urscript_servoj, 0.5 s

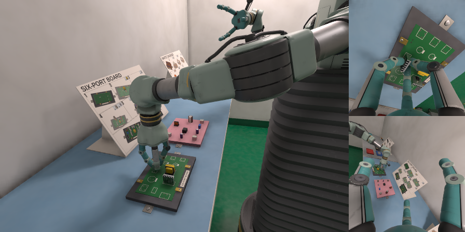R joints 39 34 7 130 120 -87 115, 445 -147 440, 43 90 -7, 90 -43 -6, 142, tips 0 -82 147, 71 41 147, -71 41 147. L joints 75 57 -92 75 -120 88 -121, 520 450 38, 0 0 -100, -40 -92 0, 9, tips 0 12 146, 13 -8 147, -10 -5 146. Torso joints 411. Base. Camera 242 839 420, 42 -80 -42, -90 -44 -6
servoj([0.6822, 0.5952, 0.1232, 2.2745, 2.0865, -1.5248, 1.9994]) # right
rq_move(0) # right
set_thumb([0.000, -0.082, 0.147]) # right
set_index([0.071, 0.041, 0.147]) # right
set_middle([-0.071, 0.041, 0.147]) # right
servoj([1.3040, 0.9996, -1.5982, 1.3163, -2.0999, 1.5338, -2.1034]) # left
rq_move(238) # left
set_thumb([0.000, 0.012, 0.146]) # left
set_index([0.013, -0.008, 0.147]) # left
set_middle([-0.010, -0.005, 0.146]) # left
set_torso([0.411])
set_base([0.000, 0.000, 0.0000])

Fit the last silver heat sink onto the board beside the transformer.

servoj([1.2950, 0.9976, -1.5968, 1.3134, -2.0993, 1.5242, -2.0991]) # left
rq_move(255) # left
set_thumb([-0.001, 0.008, 0.144]) # left
set_index([0.001, -0.002, 0.141]) # left
set_middle([-0.001, -0.004, 0.142]) # left
set_base([0.000, 0.000, -0.0001])
